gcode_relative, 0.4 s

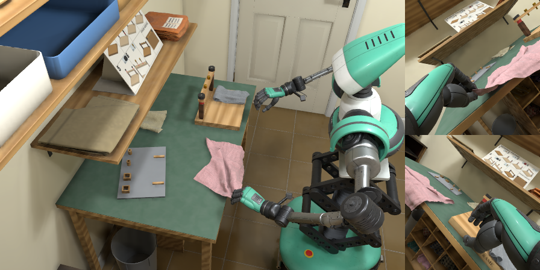R 444 -230 94, 49 31 -81, 69 43 58, 30, tips 15 24 124, 21 69 125, 4 69 125, -13 69 122, -28 71 109. L 457 313 52, 65 -26 -71, -66 27 -70, 0, tips 12 -44 124, 20 -51 126, 3 -49 125, -12 -47 122, -27 -49 109. Base. Camera 348 1297 1286, 19 -71 -67, -97 -26 0

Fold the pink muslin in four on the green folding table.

T1 G91 G1 X0.0 Y0.0 Z0.0 A0.0 B0.0 C0.0 S30.2
T2 G91 G1 X0.1 Y0.2 Z0.6
